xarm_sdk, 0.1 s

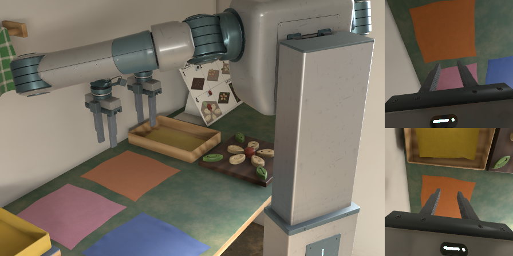R 558 246 178, 0 0 -100, -89 -46 0, 51. L 463 423 176, 0 0 -100, -88 -47 0, 51. Base. Camera -957 734 890, 83 -37 -43, -42 -91 -2
right.set_servo_cartesian([557.9, 245.6, 177.8, -179.9, -0.2, -62.4])
right.set_gripper_position(338)
left.set_servo_cartesian([462.9, 423.1, 176.4, -179.8, -0.2, -62.2])
left.set_gripper_position(338)
base.move(0.0, 0.0, 0.0)

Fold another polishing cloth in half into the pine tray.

right.set_servo_cartesian([557.3, 245.4, 154.6, -179.9, -0.2, -62.4])
left.set_servo_cartesian([463.0, 422.9, 154.2, -179.8, -0.2, -62.3])
base.move(-0.1, -0.2, 0.0)
